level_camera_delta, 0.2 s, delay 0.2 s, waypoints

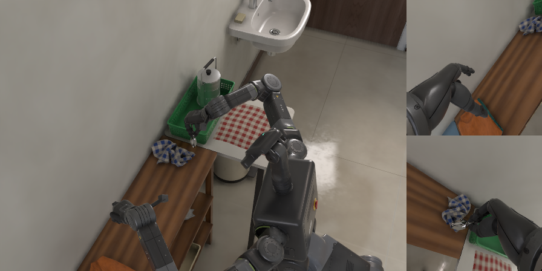R -49 1496 1327, -1 100 1, -90 -1 44, 0, tips 15 41 124, 24 50 125, 7 49 125, -10 42 59, -22 41 53. L -265 1435 872, -6 100 6, 67 9 -74, 96, tips 15 12 123, 23 -106 124, 7 -106 125, -10 -40 66, -22 -39 60. Base. Camera 1656, 0 75 66, 100 1 0

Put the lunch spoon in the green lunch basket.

R490500600502505502500t500508497i498495499m499496498r500501498l500500499 L500500501t500500500i500500500m500500500r500500500l500500500 B500500500
